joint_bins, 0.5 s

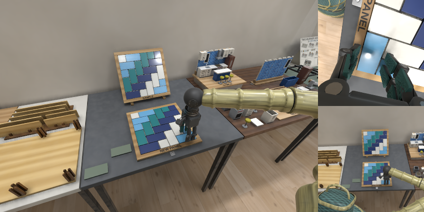R joints 99 63 74 126 -91 -81 -34, 587 -266 51, 0 0 -100, 99 11 0, 56. Torso joints 635. Base. Camera 135 -19 635, 76 -16 -63, -21 -98 0

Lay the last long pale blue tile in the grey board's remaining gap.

144 134 141 118 150 108 110 255 129 128 128 128
